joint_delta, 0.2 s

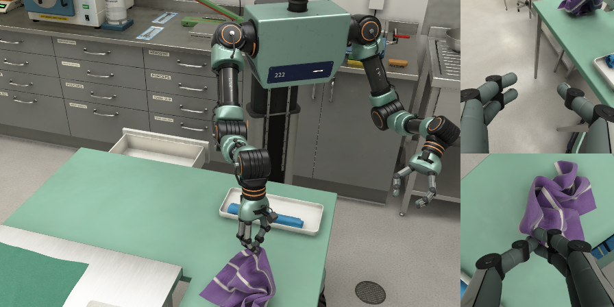R joints 42 10 72 8 -104 62, 649 -315 987, 18 -1 -98, 41 -91 8, 0, tips 0 -7 145, 12 3 147, -12 2 146. L joints 14 18 101 58 -79 44, 583 177 1001, 45 -65 -61, -82 -58 0, 51, tips 0 35 146, 12 -34 147, -12 -34 147. Torso joints 779. Base. Camera 1533 -622 1884, -81 22 -55, 26 97 1

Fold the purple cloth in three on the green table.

R502505542512485477500t500524486i500479488m500482490 L500500500500500500499t500500500i500500500m500500500 B500500500
